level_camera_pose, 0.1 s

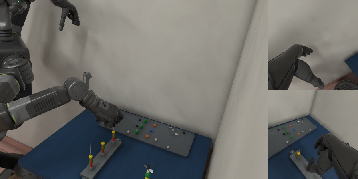R -70 523 720, 1 95 30, 100 0 -4, 17, tips 17 25 106, 17 70 107, 6 44 74, -10 41 64, -22 39 59. L -303 224 1084, -5 99 9, -44 6 -90, 96, tips 15 12 123, 21 -106 124, 4 -106 125, -13 -107 122, -28 -104 102. Base. Camera 693, 3 45 89, 100 -6 0
R482631430501595530600500496017t500500500i500500500m500500500r500500500l500500500 L424556521495599509456506410096t500500500i500500500m500500500r500500500l500500500 B500500500

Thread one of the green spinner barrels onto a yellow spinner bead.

R491631441501596527600500498017r500500501l500500501 L425556521495599509456506410096
